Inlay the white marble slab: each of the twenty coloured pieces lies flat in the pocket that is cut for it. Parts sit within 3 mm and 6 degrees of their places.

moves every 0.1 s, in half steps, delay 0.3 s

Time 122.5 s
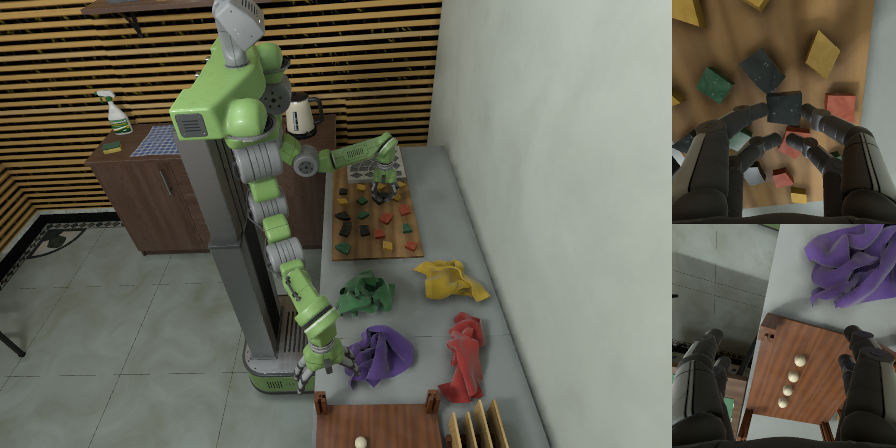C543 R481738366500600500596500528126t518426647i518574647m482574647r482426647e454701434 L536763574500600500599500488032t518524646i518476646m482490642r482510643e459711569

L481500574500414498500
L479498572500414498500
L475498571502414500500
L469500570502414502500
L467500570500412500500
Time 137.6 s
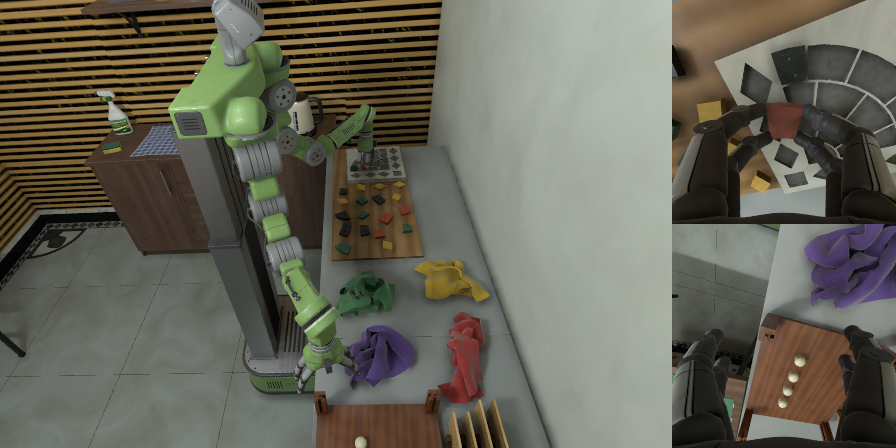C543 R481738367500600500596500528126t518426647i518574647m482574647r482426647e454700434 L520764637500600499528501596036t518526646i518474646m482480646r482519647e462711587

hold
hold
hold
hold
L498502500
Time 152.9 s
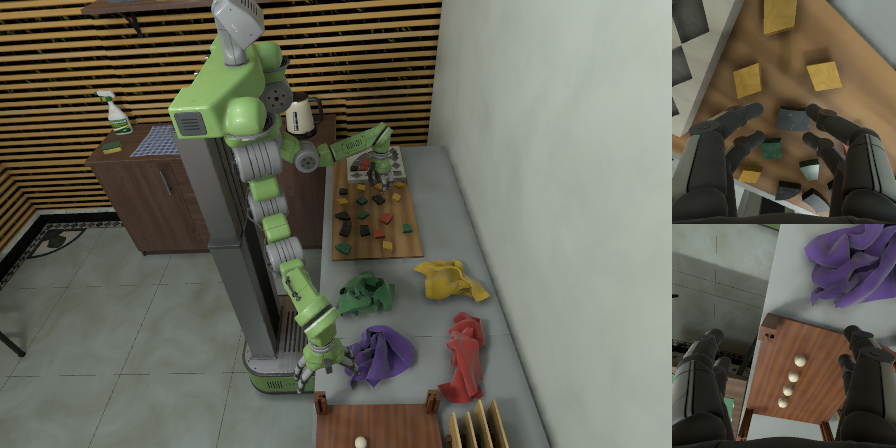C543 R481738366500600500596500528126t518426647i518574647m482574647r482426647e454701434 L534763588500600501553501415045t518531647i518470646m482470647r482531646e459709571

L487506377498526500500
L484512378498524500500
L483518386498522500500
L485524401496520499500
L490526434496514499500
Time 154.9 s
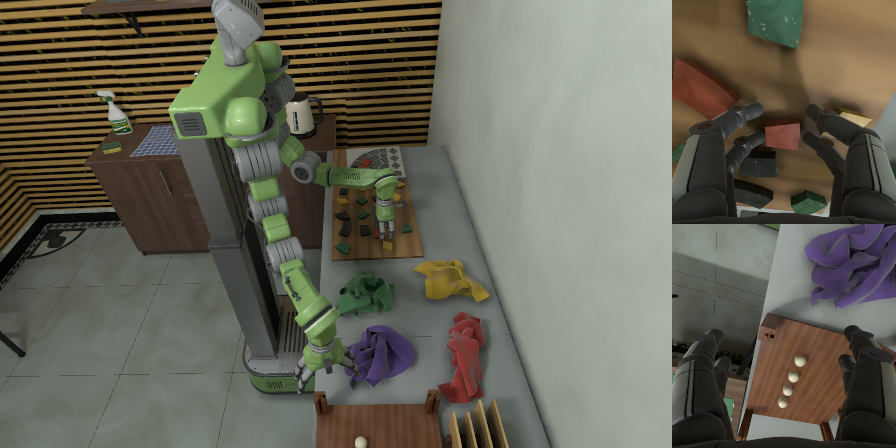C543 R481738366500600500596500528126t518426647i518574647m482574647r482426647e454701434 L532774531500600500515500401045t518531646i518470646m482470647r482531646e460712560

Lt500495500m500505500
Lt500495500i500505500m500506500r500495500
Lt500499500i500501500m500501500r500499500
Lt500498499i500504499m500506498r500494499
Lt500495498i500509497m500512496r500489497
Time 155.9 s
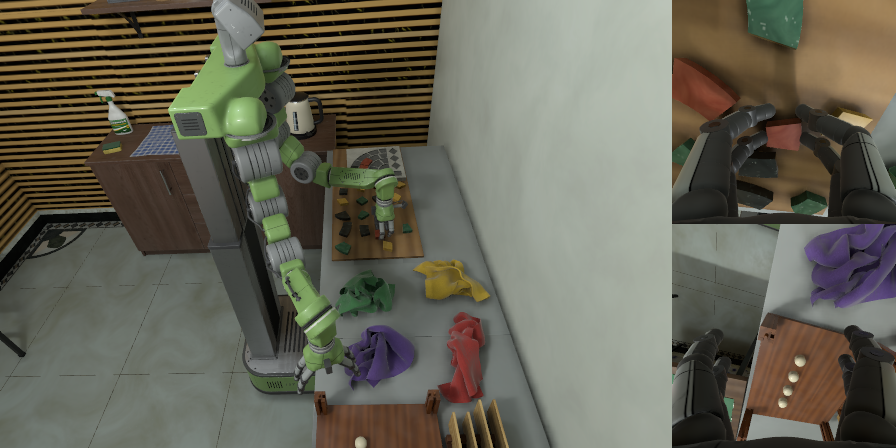C543 R481738366500600500596500528126t518426647i518574647m482574647r482426647e454701434 L532775532500600500515500401018t518518645i518484644m482474646r482526646e460712560

Lm500505500r500494500
hold
Lt500501501m500507499r500492499
Lm500508499
Lm500509499r500491499
L497500504r500490498
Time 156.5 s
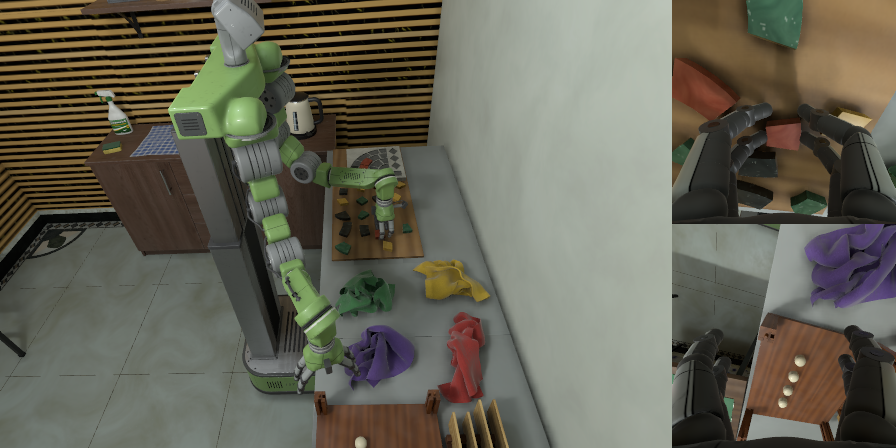C543 R481738366500600500596500528126t518426647i518574647m482574647r482426647e454701434 L532774531500600500515499401028t518522646i518479646m482473647r482527647e460712560

L497502506m500510498
Lm500511497r500489497
Lm500511497r500488497
Lm500512497r500487497
Lr500486497
Lt500499500i500501500m500507498r500493498
Lt500495499i500506499m500510497r500489497
Lt500492497i500511497m500515495r500484495
Lt500492497i500512496m500517495r500482495
Li500508497
Lr500482495
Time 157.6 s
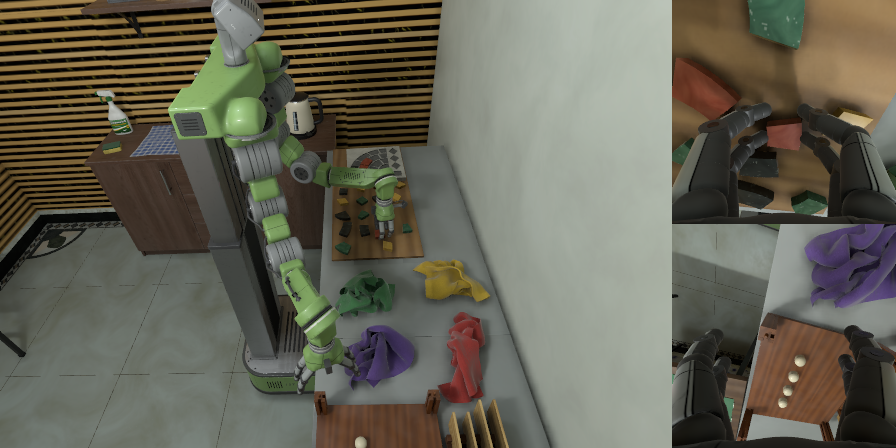C543 R481738366500600500596500528126t518426647i518574647m482574647r482426647e454701434 L532774532500600499515499401025t518520646i518480646m482475647r482527647e459712560

Li500501500
Lt500507503i500489504m500506499r500492499
Li500489504m500507499r500491499
Lm500508499r500489498
Lm500509499r500487498
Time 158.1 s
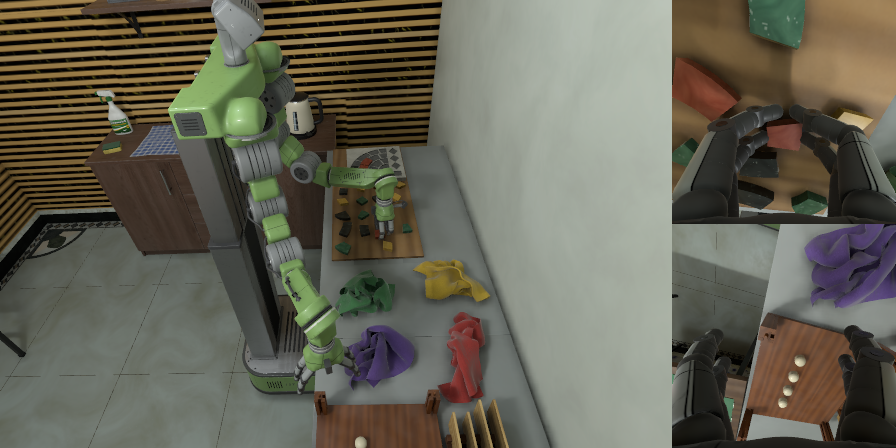C543 R481738366500600500596500528126t518426647i518574647m482574647r482426647e454701434 L532775532500600499516499401007t518513644i518490643m482475647r482527647e459712560

L498490502m500510498r500486497
L498474502m500512497r500485497
L500458502t500507500i500493500m500506497r500492497
L500450502t500511500i500489500m500501497r500497497
L498460502m500501497
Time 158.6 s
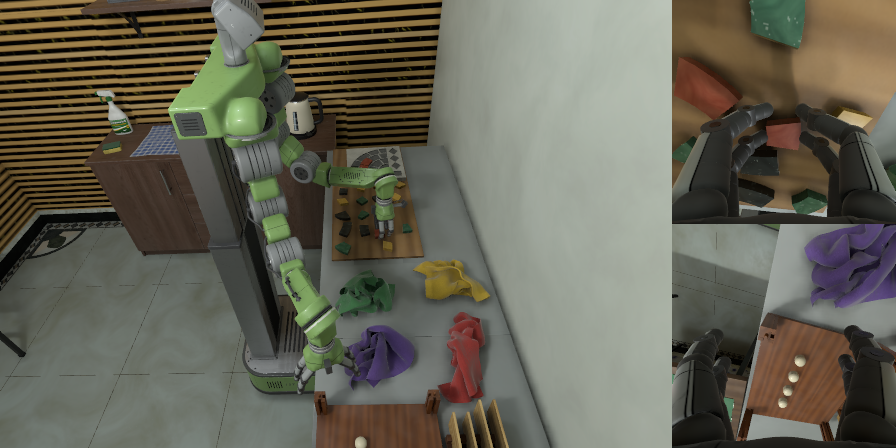C543 R481738366500600500596500528126t518426647i518574647m482574647r482426647e454701434 L532773532500600500516500401023t518520647i518480646m482474648r482526648e459712560

L498480500m500501498r500499498
L500498500
L500514502m500501499r500500499
L500524502r500501499
L498524502m500501500r500501500
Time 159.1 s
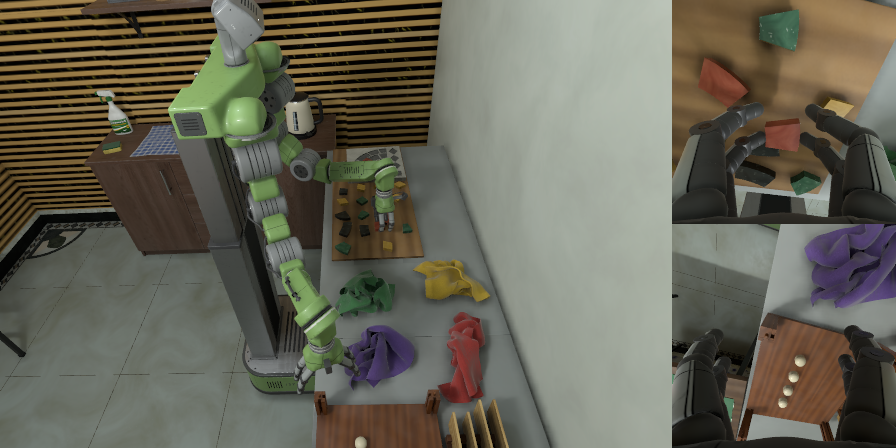C543 R481738366500600500596500528126t518426647i518574647m482574647r482426647e454701434 L532765532500600499515499401045t518530647i518470646m482472646r482526646e459710560

L498516502m500500501r500501500
Lm500498501r500503501
Lr500503501
Lr500502501
Lm500499501
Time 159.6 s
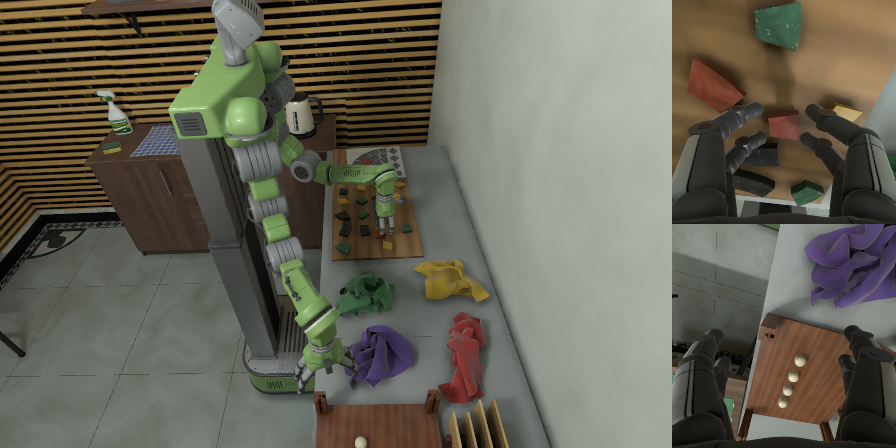C543 R481738366500600500596500528126t518426647i518574647m482574647r482426647e454701434 L532770532500600500515500401045t518531647i518469646m482472646r482528645e460711560

L498504502
L500514502500498500500m500499500
L502522502500496500500
L502522502
L500514502
L498506502500500500500
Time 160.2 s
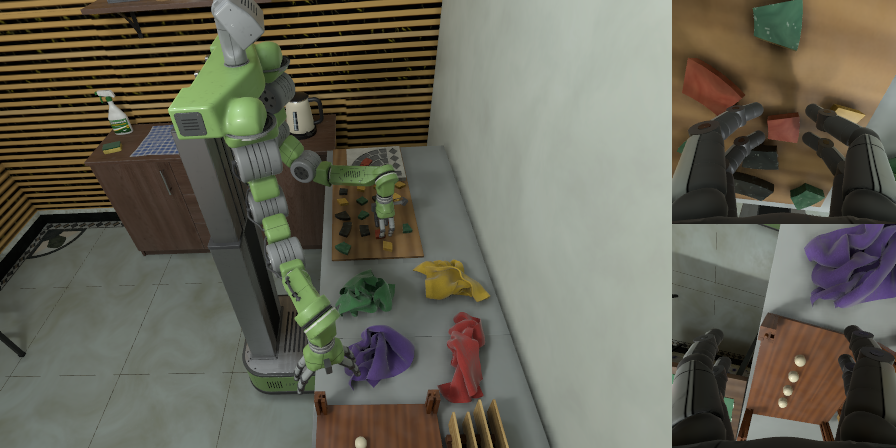C543 R481738366500600500596500528126t518426647i518574647m482574647r482426647e454701434 L532772532500600500516500401045t518531647i518469646m482470647r482530646e460711560

L498500502
hold
L498498502t500495500i500505500m500505500r500496500
hold
Lt500495500m500505500r500496500
Lt500496500i500504500m500499500r500496500
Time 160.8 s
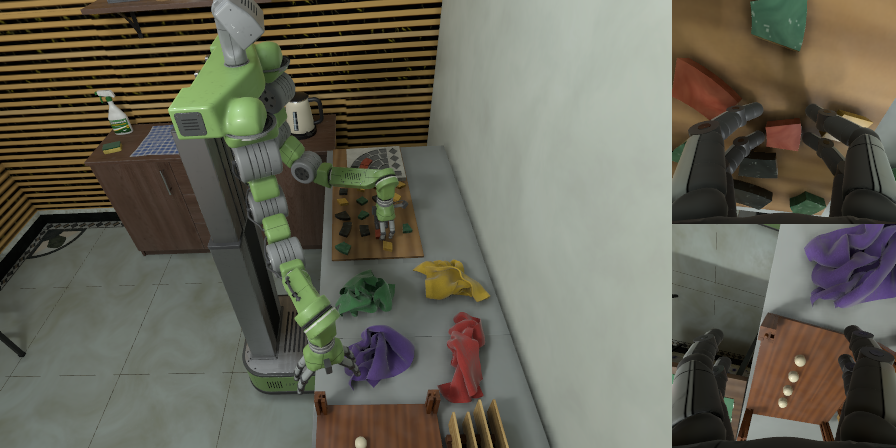C543 R481738366500600500596500528126t518426647i518574647m482574647r482426647e454701434 L532775532500600500517500402045t518530647i518469646m482469646r482530646e460712560

Lt500499500i500502500m500502500r500498500
Lt500496498i500506498m500508498r500493498
Lt500493498i500510497m500514497r500488497
Lt500493498i500511497m500514496r500487496
Li500507498
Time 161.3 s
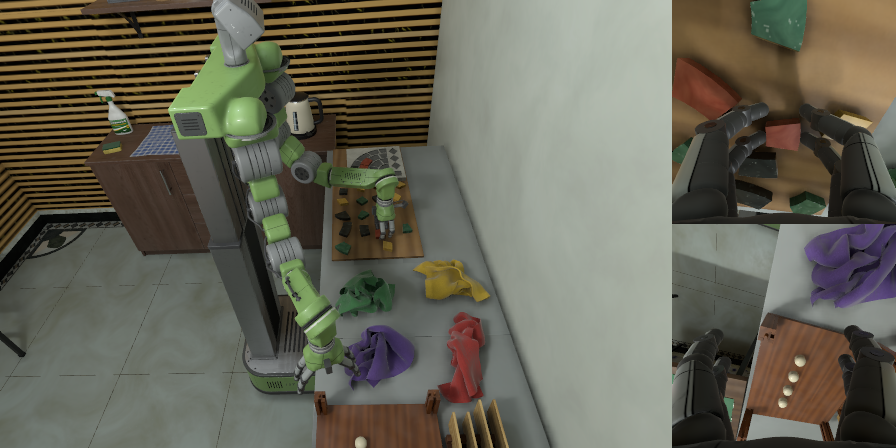C543 R481738366500600500596500528126t518426647i518574647m482574647r482426647e454701434 L532775532500600500517500401032t518524646i518476646m482472647r482527647e460712560

Li500503499
hold
Lr500488497
Lt500501500i500499501
Lm500512497
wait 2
Lt500499500i500501500m500513497
hold
Li500501499m500513496r500487497
Lt500506502i500492503m500504500r500496500
Lm500505500r500495500
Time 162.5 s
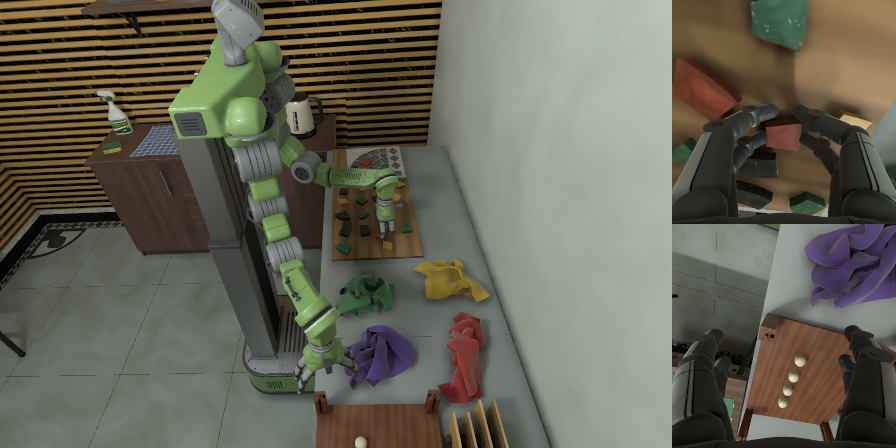C543 R481738366500600500596500528126t518426647i518574647m482574647r482426647e454701434 L532775532500600500517500401014t518516644i518486644m482474646r482526646e460712560

L498498502m500506500r500494500
L498498502t500499501i500499501m500502500r500498500
Lt500498500i500505499m500506498r500494498
Lt500495499i500510497m500512497r500489497
Lt500493497i500513495m500516495r500485495
hold
Li500505498
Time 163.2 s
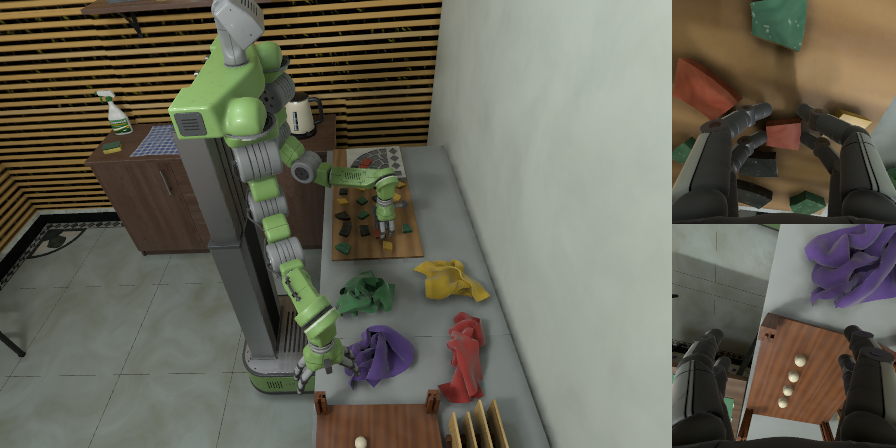C543 R481738366500600500596500528126t518426647i518574647m482574647r482426647e454701434 L532774532500600500517500401025t518521646i518480647m482473647r482527647e460712560

hold
hold
L500480502
L499462504
L498454512500494500500
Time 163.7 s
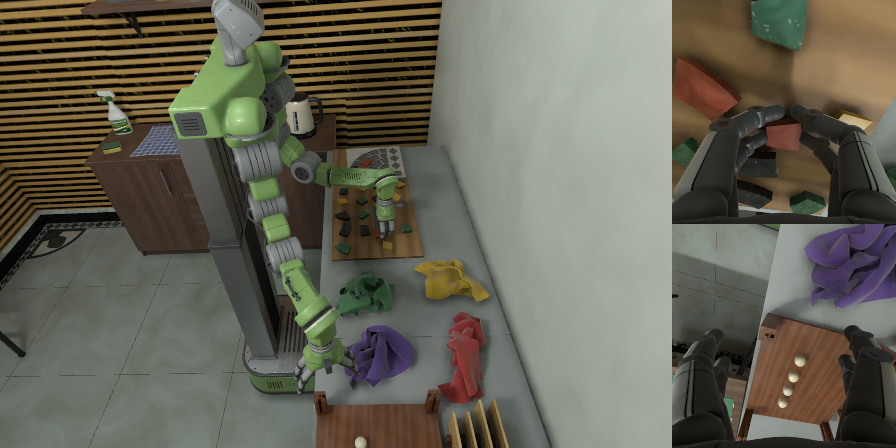C543 R481738366500600500596500528126t518426647i518574647m482574647r482426647e454701434 L532774532500600500517500401005t518514643i518493642m482474647r482526647e460712560

L500454526500482500500
L505464559500462500500
L508478590500442502500
L511490611500426502500
L514496621502418500500
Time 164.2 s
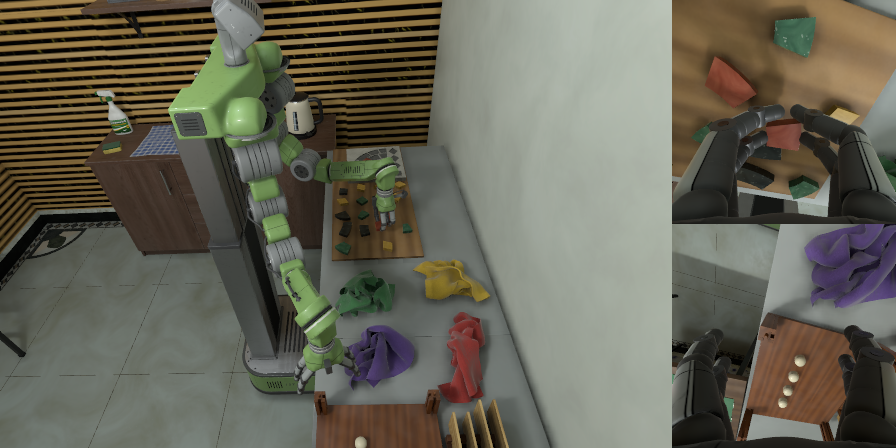C543 R481738366500600500596500528126t518426647i518574647m482574647r482426647e454701434 L533764536500600499527499404005t518514643i518493642m482474647r482526647e460710560

L511500625502418500500
L509500627502418500500
L505500626502416500500
L503500626502416500500
L501500626502418500500
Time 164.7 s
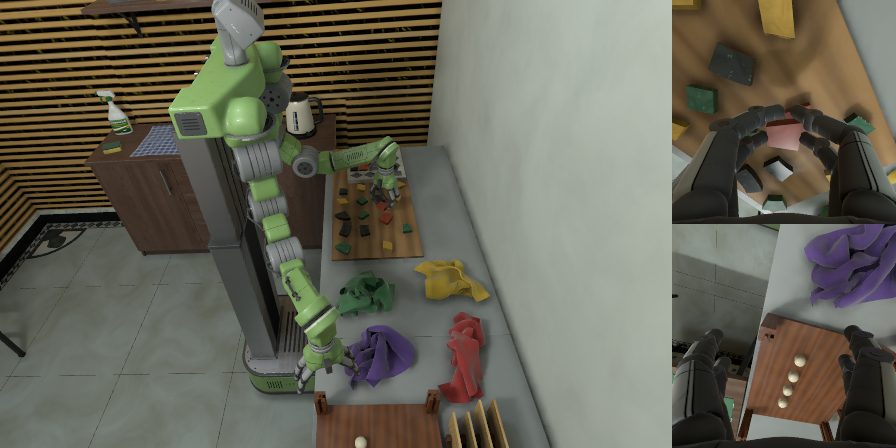C543 R481738366500600500596500528126t518426647i518574647m482574647r482426647e454701434 L536763567500600499583499444005t518514643i518493642m482474647r482526647e459711567

L501500626502418500500
L503500626502416500500
L503500626502416500500
L503500626502418500500
L503498628502418500500
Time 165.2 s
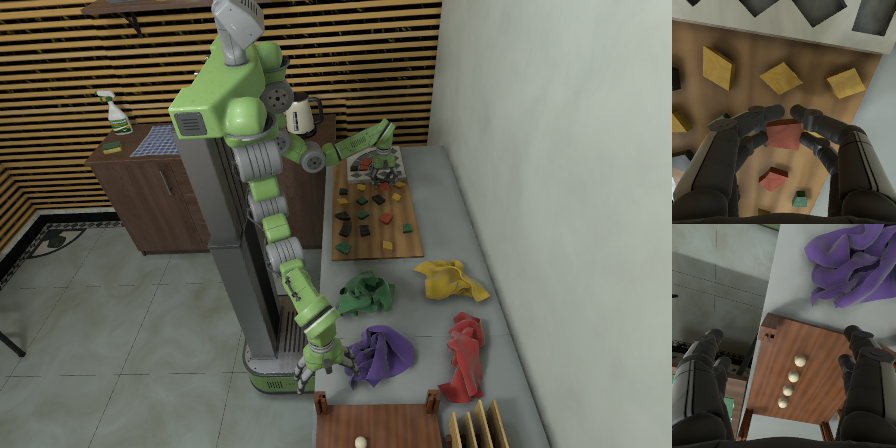C543 R481738366500600500596500528126t518426647i518574647m482574647r482426647e454701434 L537763601500600499598500520005t518514643i518493642m482474647r482526647e464711575

L505498628502416500500
L505500626502416500500
L505502626502416500500
L505504624502418500500
L504506616502424498500
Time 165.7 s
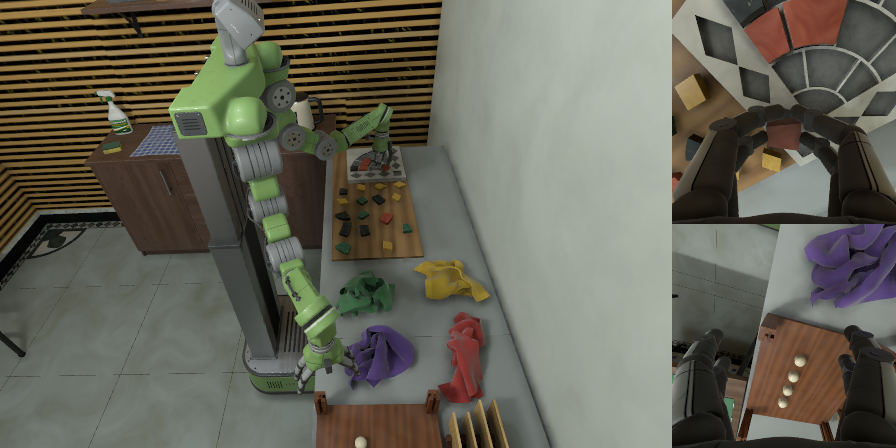C543 R481738366500600500596500528126t518426647i518574647m482574647r482426647e454700434 L538763635500600499555501583005t518514643i518493642m482474647r482526647e474708590

L505510600504434499500
L504510565504454499500
L501506533502476498500
L500504512502490498500
hold
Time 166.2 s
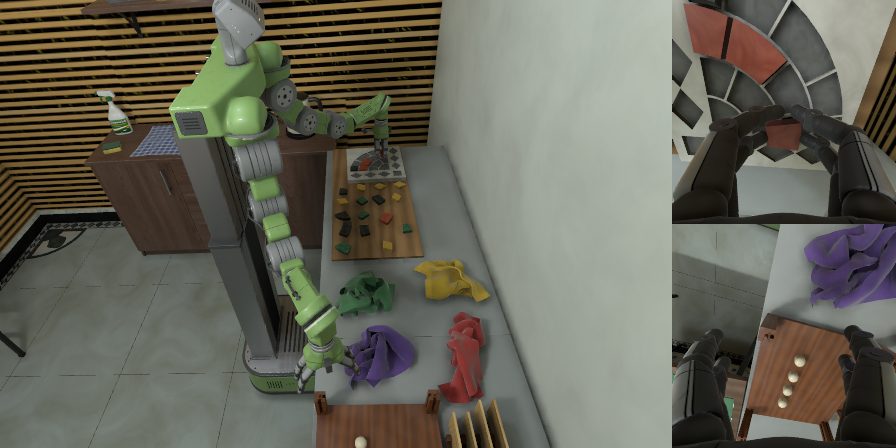C543 R481738367500600500596500528126t518426647i518574647m482574647r482426647e454700434 L540766665499600499490501600005t518514643i518493642m482474647r482526647e484696610

hold
hold
hold
hold
hold
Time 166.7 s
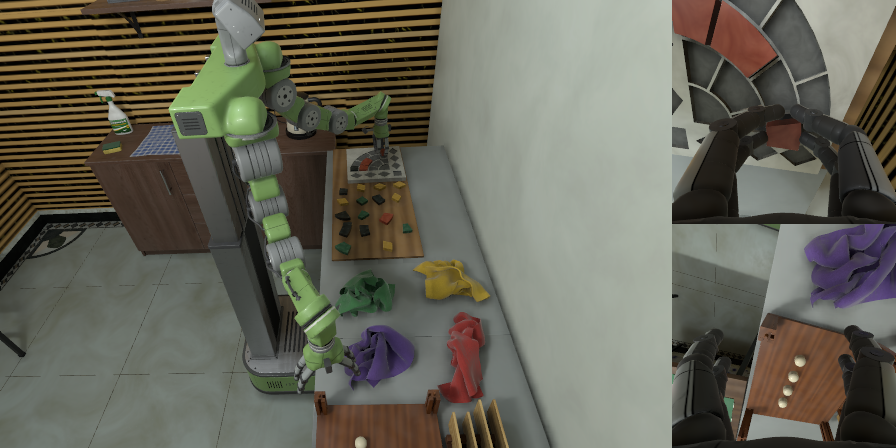C543 R481738367500600500596500528126t518426647i518574647m482574647r482426647e454701434 L540766667500600500483500599005t518514643i518493642m482474647r482526647e486693613

L498498498
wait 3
L498502500
L498506500
L498506500
L498506500500500498500
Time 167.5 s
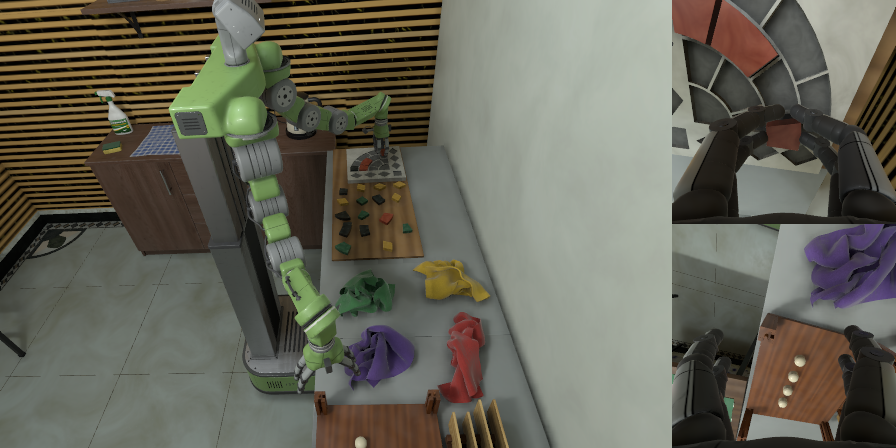C543 R481738367500600500596500528126t518426647i518574647m482574647r482426647e454701434 L540767667500600500483500599005t518514643i518493642m482474647r482526647e486693613

L498508500
L498508500
L498506500
L498508500
L498506500t500501501i500498501m500513496r500487497
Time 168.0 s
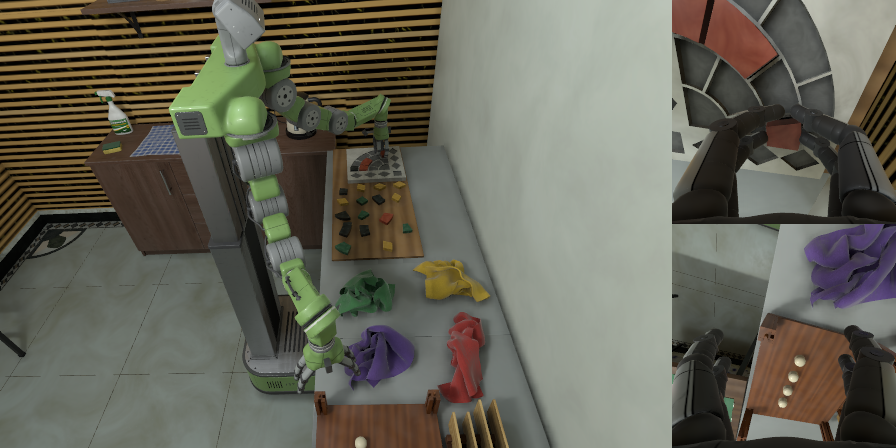C543 R481738367500600500596500528126t518426647i518574647m482574647r482426647e454701434 L540769667500600500483500599005t518514643i518493642m482474647r482526647e486694613

Lt500507502i500489503m500506498r500494498
Lt500514503i500480505m500498500r500502500
Lt500515502i500480504m500496500r500504500
Lm500496500r500504500
Lt500504500m500497500
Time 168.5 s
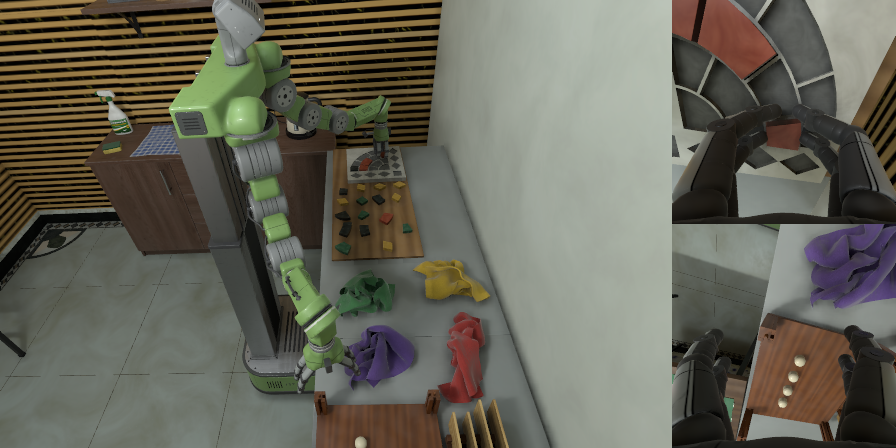C543 R481738367500600500596500528126t518426647i518574647m482574647r482426647e454701434 L540771667500600500483500599016t518518645i518487644m482474647r482527647e486693614

Li500494500r500501500
Li500494500
Li500494500
Li500495500
hold
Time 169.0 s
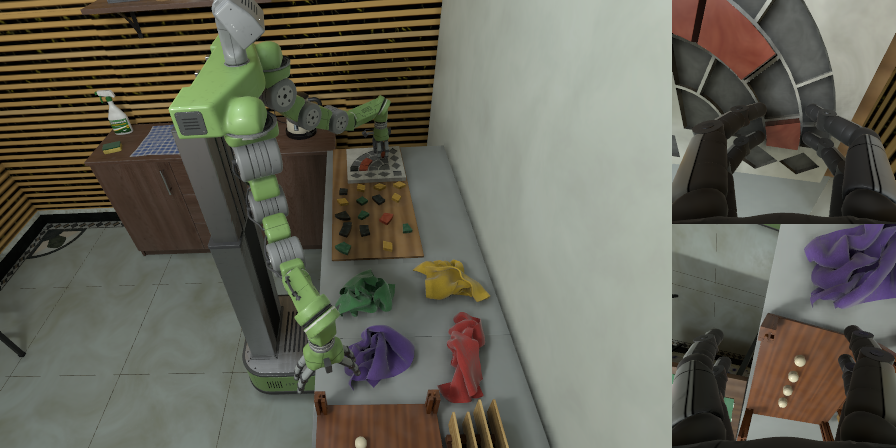C543 R481738367500600500596500528126t518426647i518574647m482574647r482426647e454701434 L540771667501600500483500599042t518530646i518472646m482469647r482531647e486693614

Li500497501
Li500500501
L498492500i500502500
L498480500i500503500
L497470493500502500500
